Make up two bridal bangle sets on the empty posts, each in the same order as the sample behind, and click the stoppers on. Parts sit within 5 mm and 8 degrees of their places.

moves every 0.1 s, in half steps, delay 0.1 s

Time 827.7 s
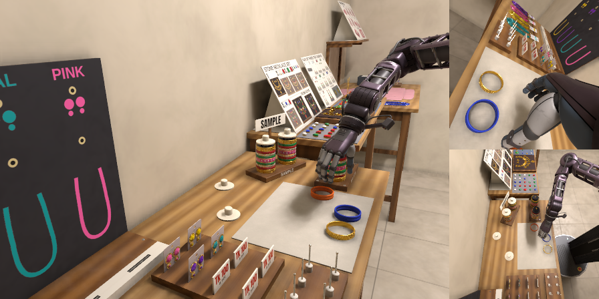C519 R571588441500600500418501442074t513496605i518582605m503582605r489583603l477583589e636518498

R475548402500500502500
R478548416
R484542435
R490528459
R496512480
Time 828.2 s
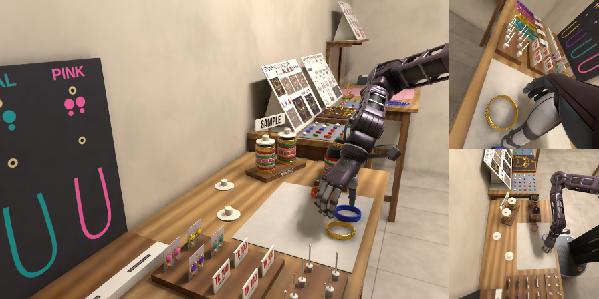C519 R565599421500600500418500442074t513496605i518582605m503582605r489583603l477583589e618533490

hold
hold
hold
hold
R500524498
R500546498
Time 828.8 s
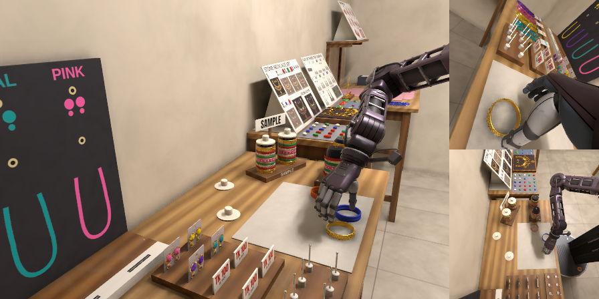C519 R565600420500600500418500442074t513496605i518582605m503582605r489583603l477583589e617535488

R500554498
R500546498e499520490
R500528500
hold
hold
